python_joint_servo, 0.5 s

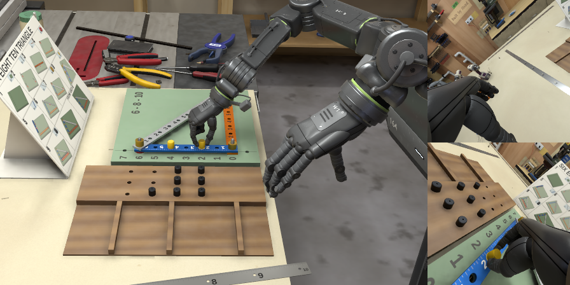R joints 97 72 -118 114 52 -43 54, 505 -307 53, 0 0 -100, 99 12 0, 6, tips 13 26 105, 13 52 105, 6 38 53, -8 36 47, -18 35 42. L joints 162 64 -132 107 101 -76 36, 471 319 393, 0 0 -100, -100 0 0, 81, tips 13 10 103, 18 -89 104, 3 -90 105, -11 -90 102, -24 -88 86. Torso joints 773. Base. Camera 710 879 829, -16 -82 -54, -98 17 3
right.servo_j([1.697, 1.262, -2.061, 1.993, 0.906, -0.745, 0.941])
right.gripper.move(0.006)
right.move_thumb(0.013, 0.026, 0.105)
right.move_index(0.013, 0.052, 0.105)
right.move_middle(0.006, 0.038, 0.053)
right.move_ring(-0.008, 0.036, 0.047)
right.move_little(-0.018, 0.035, 0.042)
left.servo_j([2.829, 1.114, -2.312, 1.867, 1.771, -1.329, 0.632])
left.gripper.move(0.081)
left.move_thumb(0.013, 0.010, 0.103)
left.move_index(0.018, -0.089, 0.104)
left.move_middle(0.003, -0.090, 0.105)
left.move_ring(-0.011, -0.090, 0.102)
left.move_little(-0.024, -0.088, 0.086)
torso.move(0.773)
base.move(0.000, 0.000, 0.000)

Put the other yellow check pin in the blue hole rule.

right.servo_j([1.688, 1.259, -2.062, 1.989, 0.896, -0.739, 0.949])
right.gripper.move(0.000)
right.move_thumb(0.013, 0.029, 0.104)
right.move_index(0.013, 0.049, 0.104)
right.move_middle(0.006, 0.037, 0.053)
right.move_ring(-0.008, 0.035, 0.047)
